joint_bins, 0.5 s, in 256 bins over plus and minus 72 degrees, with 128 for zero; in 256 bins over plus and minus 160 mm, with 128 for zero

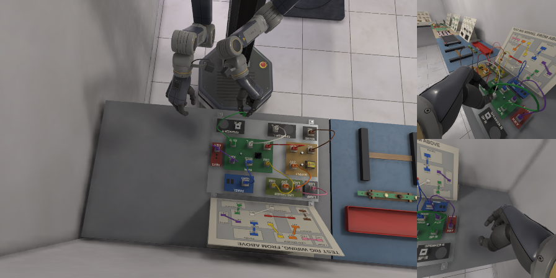R joints 0 27 11 111 -3 -97 23, 521 -247 234, 16 26 -95, 87 -50 1, 17, tips 16 25 124, 15 69 125, 7 43 74, -10 40 66, -21 39 60. L joints -68 37 28 79 -69 -88 110, 527 -43 207, 60 -15 -78, -35 -93 -9, 2, tips 15 -34 124, 16 -57 126, 6 -45 63, -10 -43 56, -22 -42 51. Torso joints 649. Base. Camera 876 -180 1206, -24 0 -97, -2 100 1

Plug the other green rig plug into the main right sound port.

130 128 129 128 132 127 123 45 128 128 128 128 128 128 128 128 128 128 128 128 128 128 128 129 132 132 84 116 126 186 0 127 137 132 126 119 133 128 128 128 128 128 128 128 128 128 128 128 128 128
